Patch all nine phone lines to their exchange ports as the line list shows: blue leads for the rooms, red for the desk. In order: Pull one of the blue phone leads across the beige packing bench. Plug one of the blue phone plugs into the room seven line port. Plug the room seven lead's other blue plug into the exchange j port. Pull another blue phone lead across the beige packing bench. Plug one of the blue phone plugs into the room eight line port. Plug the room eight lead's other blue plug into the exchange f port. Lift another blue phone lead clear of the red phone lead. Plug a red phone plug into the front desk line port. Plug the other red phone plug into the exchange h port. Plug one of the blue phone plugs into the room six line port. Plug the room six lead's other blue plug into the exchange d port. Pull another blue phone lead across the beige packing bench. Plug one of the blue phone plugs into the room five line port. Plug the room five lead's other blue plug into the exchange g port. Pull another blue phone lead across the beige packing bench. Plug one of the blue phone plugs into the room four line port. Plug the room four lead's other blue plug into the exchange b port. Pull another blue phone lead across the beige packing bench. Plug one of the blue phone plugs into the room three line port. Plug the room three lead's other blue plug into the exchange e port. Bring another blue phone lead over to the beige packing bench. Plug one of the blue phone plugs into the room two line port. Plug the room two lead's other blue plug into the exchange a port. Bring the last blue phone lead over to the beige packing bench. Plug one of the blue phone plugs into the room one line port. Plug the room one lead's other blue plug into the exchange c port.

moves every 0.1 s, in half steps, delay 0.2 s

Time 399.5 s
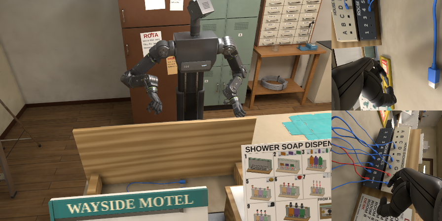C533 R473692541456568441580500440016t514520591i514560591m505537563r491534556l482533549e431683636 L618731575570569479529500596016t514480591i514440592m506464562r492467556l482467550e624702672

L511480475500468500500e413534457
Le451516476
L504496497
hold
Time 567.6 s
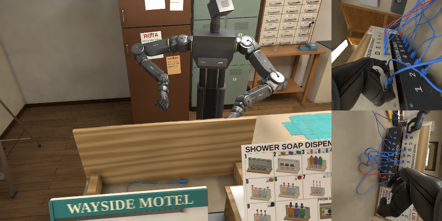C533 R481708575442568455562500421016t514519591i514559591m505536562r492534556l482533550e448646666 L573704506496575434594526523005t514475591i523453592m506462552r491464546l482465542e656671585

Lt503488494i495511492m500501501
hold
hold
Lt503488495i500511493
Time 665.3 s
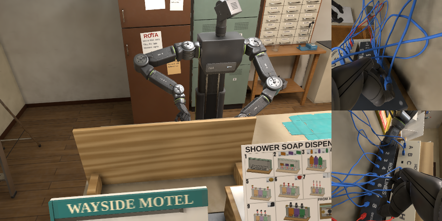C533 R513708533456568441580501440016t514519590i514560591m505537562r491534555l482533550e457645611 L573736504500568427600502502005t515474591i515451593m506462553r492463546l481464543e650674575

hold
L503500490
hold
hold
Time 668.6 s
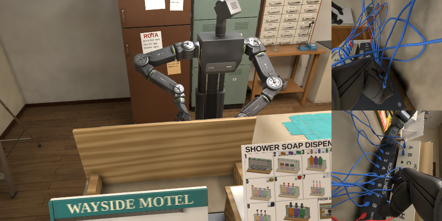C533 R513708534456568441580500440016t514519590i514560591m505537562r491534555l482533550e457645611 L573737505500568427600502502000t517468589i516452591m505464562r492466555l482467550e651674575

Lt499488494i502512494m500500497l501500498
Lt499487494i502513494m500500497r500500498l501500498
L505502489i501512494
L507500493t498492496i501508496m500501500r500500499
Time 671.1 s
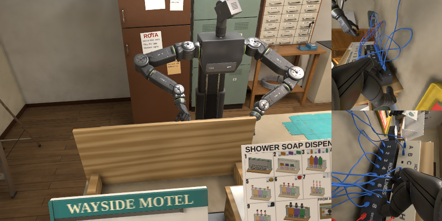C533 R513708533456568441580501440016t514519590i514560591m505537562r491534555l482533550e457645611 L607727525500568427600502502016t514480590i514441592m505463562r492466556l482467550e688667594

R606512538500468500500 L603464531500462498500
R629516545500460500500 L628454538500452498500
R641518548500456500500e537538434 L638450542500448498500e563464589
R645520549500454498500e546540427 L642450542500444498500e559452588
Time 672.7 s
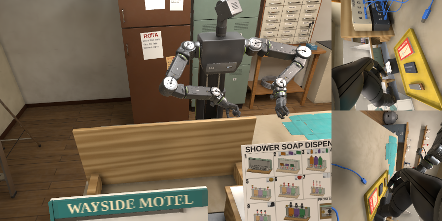C533 R602720561523568430595500531016t514519590i514560591m505537562r491534555l482533550e503667569 L665708542550568447573500568016t514480590i514441592m505463562r492466556l482467550e710649629

hold
hold
hold
hold
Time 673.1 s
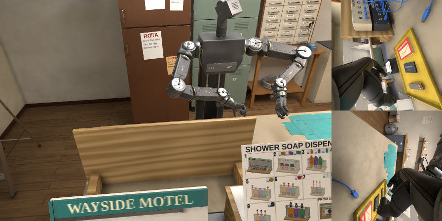C533 R610721564528568432592501539016t514519590i514560591m505537562r491534555l482533550e507667567 L665708542550568447573500568016t514480590i514441592m505463562r492466556l482467550e710649629

hold
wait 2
R496498501 L496498501
hold
hold
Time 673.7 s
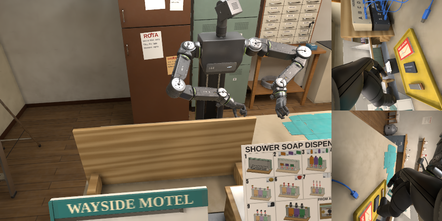C533 R610721563528568433592500539016t514519590i514560591m505537562r491534555l482533550e507666567 L665708542550568447573500568016t514480590i514441592m505463562r492466556l482467550e710649629

hold
R480498497500506498500 L485506504
R461494491500512498500 L467514508500502500500
R424490480500524500500 L436530512500504500500
R393484468500532500500 L407544516500508500500
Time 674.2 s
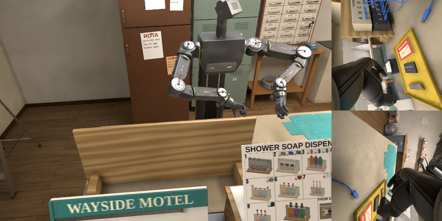C533 R608721563527568432593500537016t514519590i514560591m505537562r491534555l482533550e504667568 L664708542550568447573500568016t514480590i514441592m505463562r492466556l482467550e710650628

R370480461500540500500e397482551 L387556520500510500500
R358480458498544500500e393474561 L376562525500512500500
R354480457498546500500e399470568 L372566526500512500500
R354478455498548500500e402466572 L372566526498512500500
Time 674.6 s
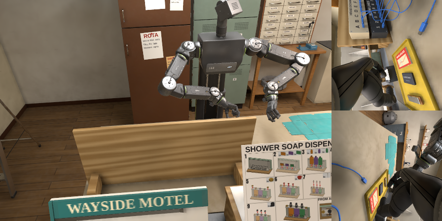C533 R590718557514569429598499519016t514519590i514560591m505537562r491534555l482533550e488664576 L648716545548568445576499565016t514480590i514441592m505463562r492466556l482467550e704663620

R354478455500548500500e410462575 L376570525498512502500
R352478455500548502500e422458577 L386574524500510502500
R352478455500548502500e430456578 L411580519500508500500
R353478453498548502500e438456577 L440582515500506500500
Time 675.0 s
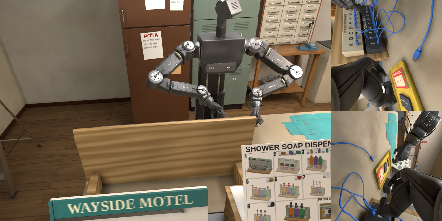C533 R564715549494569427600499491016t514519590i514560591m505537562r491534555l482533550e471658589 L626728548544568441580500560016t514480590i514441592m505463562r492466556l482467550e692680613

R355478453498546500500e448456574 L469568508
R357478454498546500500 L487546504
R360478456500546502500 L498524504
R368480459500544502500
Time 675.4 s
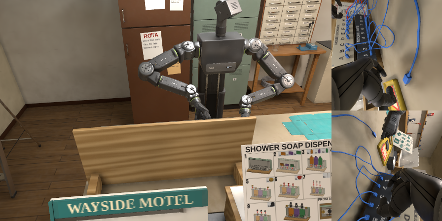C533 R538711541475568432593499464016t514519590i514560591m505537562r491534555l482533550e461650603 L616742550542568440582500557016t514480590i514441592m505463562r492466556l482467550e684688612

R395482469500534502500
R426488479498524500500
R461492489
R484496496500506502500
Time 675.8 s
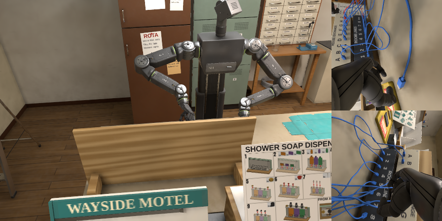C533 R516708534459568440582499443016t514519590i514560591m505537562r491534555l482533550e457645611 L615744550542568440582500557016t514480590i514441592m505463562r492466556l482467550e684688612

hold
hold
hold
hold
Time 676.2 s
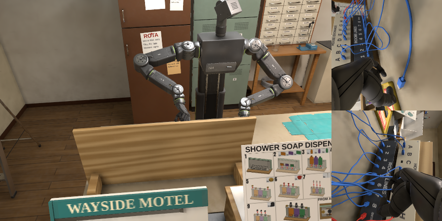C533 R512708533456568441580500440016t514519590i514560591m505537562r491534555l482533550e457645611 L615744550542568440582500557016t514480590i514441592m505463562r492466556l482467550e684688612

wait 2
R504500502 L502500500
hold
R504498502
hold
L502498502
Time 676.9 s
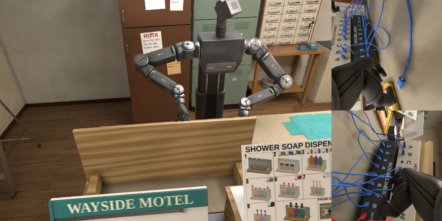C533 R513708533456568441580500440016t514519590i514560591m505537562r491534555l482533550e457645611 L616744550542568440582500557016t514480590i514441592m505463562r492466556l482467550e684688612

hold
L504504501500502500500
L506516497500508500500
L509530493500510500500
L511544493500512500500
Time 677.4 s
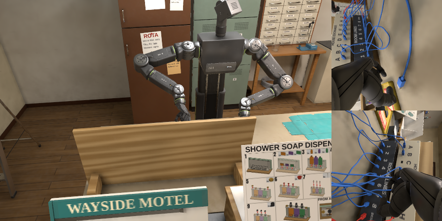C533 R513708533456568441580500440016t514519590i514560591m505537562r491534555l482533550e457645611 L616744550541568440583500556016t514480590i514441592m505463562r492466556l482467550e684688612

L509546495500510500500
L506536499
L502522500
hold
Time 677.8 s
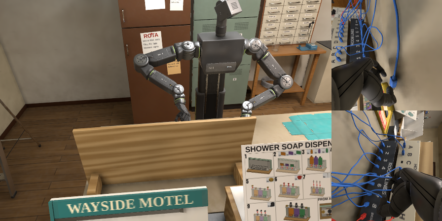C533 R513708533456568441580500440016t514519590i514560591m505537562r491534555l482533550e457645611 L617751548537568437586500551016t514480590i514441592m505463562r492466556l482467550e684689613

hold
hold
Lt501497500i500503500
Lt501495500i501505500
hold
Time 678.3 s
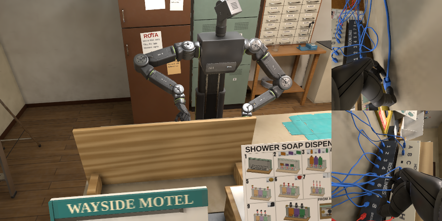C533 R513708533456568441580500440016t514519590i514560591m505537562r491534555l482533550e457645611 L617753548537568437586500550015t514480590i514441592m505463562r492466556l482467550e683689613

Li500505500
Li500505500
Lt500499500i500505500
Lt500498500i501505500
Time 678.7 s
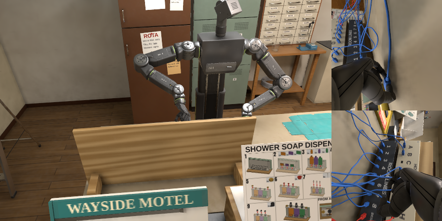C533 R513708533456568441580500440016t514519590i514560591m505537562r491534555l482533550e457645611 L617753548537568437586500550008t515475590i515447592m505463562r492466556l482467550e683689613

Lt500497500
Lt500497498i501504497
Lt501489494i502512492m500500498r500500498l500499498
Lt502482489i504518487m500500497l501500498
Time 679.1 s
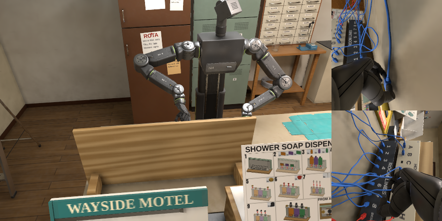C533 R513708533456568441580500440016t514519590i514560591m505537562r491534555l482533550e457645611 L617753548537568437586500550005t515474591i515450592m505463562r492466556l482467550e683689613

Lt502484492i503515491r500500497
Lt501490495i502511494m500500497l501500498
Lt501492496i502509495m500500497r500500498
Lr500500498l500500498
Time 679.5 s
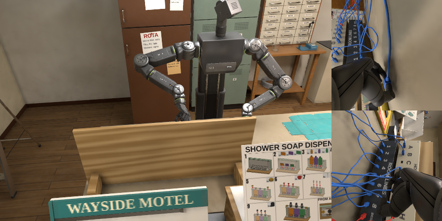C533 R513708533456568441580500440016t514519590i514560591m505537562r491534555l482533550e457645611 L617753548537568437586500550004t515474590i515450592m505463559r492466553l483467548e683689613

Li502508495m500500497r500500498l500500498
Lt501493497i501508496r500500498
Lt501491496i501510495m500500498r500500498l500500498
L502498502t501493497i501508496m500500498r500500498l500499498
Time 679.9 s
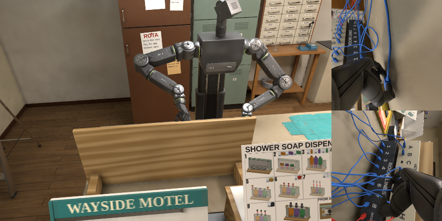C533 R513708533456568441580500440016t514519590i514560591m505537562r491534555l482533550e457645611 L617753548537568437586500550005t515474590i516450591m505463556r492466551l482467545e683689613

L502486502r500499498e507490491
L500470502m500499498
L494440503500502500500l500499499
L481412506500504500500
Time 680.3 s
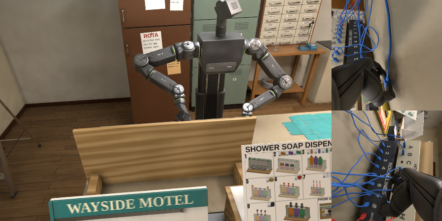C533 R513708533456568441580500440016t514519590i514560591m505537562r491534555l482533550e457645611 L617751548537568437586500550005t515474590i516451592m506463554r492466548l482466543e684688612

L460386511500508500500i501507496r499499499
L435374516500512500500t500491496i501509495
L412374511500518500500t501489495i502511494e475484440
L396378497500522500500t501487494i502512492r500499499e455488422
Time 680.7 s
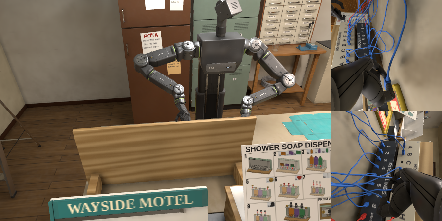C533 R513708533456568441580500440016t514519590i514560591m505537562r491534555l482533550e457645611 L611734550534568435588500547005t515474590i515451592m505462553r492465547l482465543e686684609

L386390479500524500500t501486493i502514491e435486409
L379400465500524500500t501490496i498510494e419484405
L375408456500526500500t501494497i498507496e409476404
L374412448500526502500t502493497e405468407
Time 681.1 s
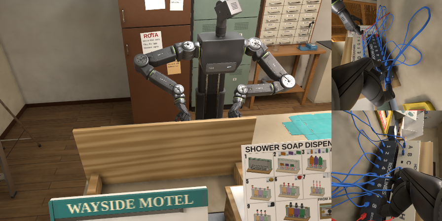C533 R513708533456568441580500440016t514519590i514560591m505537562r491534555l482533550e457645611 L592714547526568432594500535005t514474590i517451592m505462553r492464547l482465543e677682594

L372418442500526502500t502491496i502509495e402460413
L375428434500526502500t502488494i502511493e401454423
L379450420500526502500t502484491i503515490e401452435
L387476405500524502500t502482490i503517488
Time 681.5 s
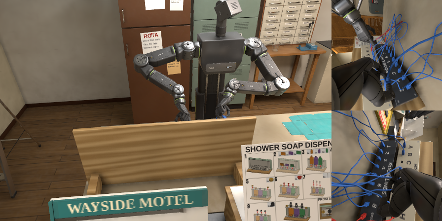C533 R513708533456568441580500440016t514519590i514560591m505537562r491534555l482533550e457645611 L569701536515568429598499520005t515474590i516451592m505462553r492464547l482465543e659675579

L410502396500520502500t502480488i504518486
L437522395500516502500
L467532407t502477486i505521485
L488534422
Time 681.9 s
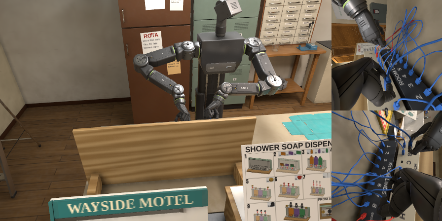C533 R512708533456568441580500440016t514519590i514560591m505537562r491534555l482533550e457645611 L552699519506569428600499508005t516474590i515451592m505462553r492464547l482465543e644669571

L501528442
L505520460
L506512481
L505506493t502479487i505519486
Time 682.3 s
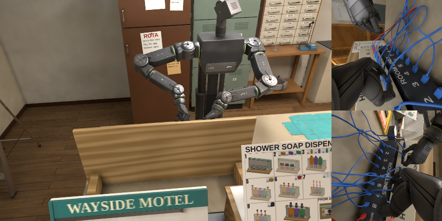C533 R513708533456568441580500440016t514519590i514560591m505537562r491534555l482533550e457645611 L550704507505569428600499506005t516474591i515451592m505462553r492464547l482465543e638667570

Lt501483491i503516490m500500499l500499500
Lt500488494i502511493r500499499
Lt500489494i502511494
hold
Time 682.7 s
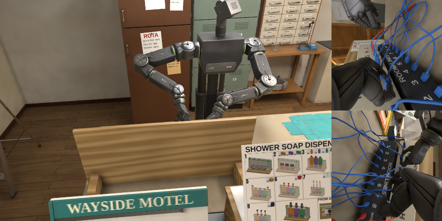C533 R513708533456568441580500440016t514519590i514560591m505537562r491534555l482533550e457645611 L550705506504569427600500506005t516474591i515451592m506462552r492464547l482465542e638667570

Lm500500501
hold
hold
hold
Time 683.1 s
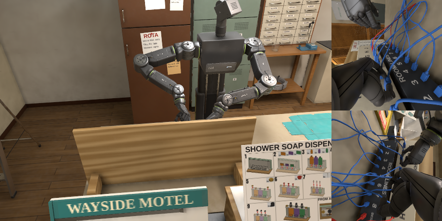C533 R512708533456568441580500440016t514519590i514560591m505537562r491534555l482533550e457645611 L550705506504569427600500506005t515474591i515451592m505462552r492463546l482464542e638667570

hold
hold
hold
hold
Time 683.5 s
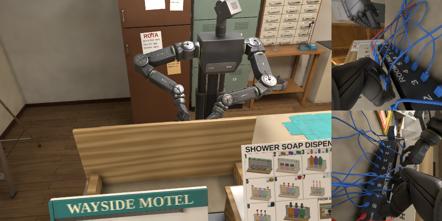C533 R513708533456568441580500440016t514519590i514560591m505537562r491534555l482533550e457645611 L550705506504569427600500506005t515474591i515451592m505462553r492463546l482464542e638667570

L502498500502504502500
L500496498505508505500
L501496494505508505500
L503496494
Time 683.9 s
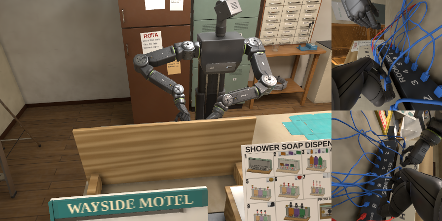C533 R512708533456568441580500440016t514519590i514560591m505537562r491534555l482533550e457645611 L550705506502569428600501504005t515474591i515451592m505462553r492463546l482464542e639667570

L503498494
L503498494
L501498494
L503498494
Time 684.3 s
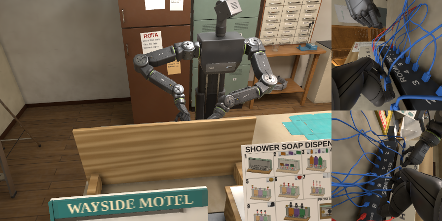C533 R513708533456568441580500440016t514519590i514560591m505537562r491534555l482533550e457645611 L550705504500571429600502502005t515474591i515451592m505462553r492463546l482464542e638665569

L503498494
L503498492t501487494i503513492r500501501
L503500490t501484492i503515490
L503500488t501482491i504517488
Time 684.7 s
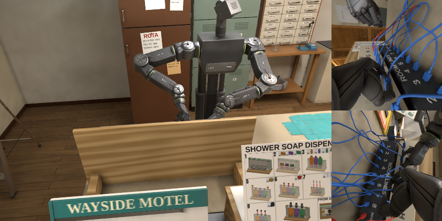C533 R512708533456568441580500440016t514519590i514560591m505537562r491534555l482533550e457645611 L550705503500571429600502502005t516474590i515451592m505462553r492463546l482464542e638665569

L503500488t500480490i504519487
L501500504t501477487i505521484
hold
hold
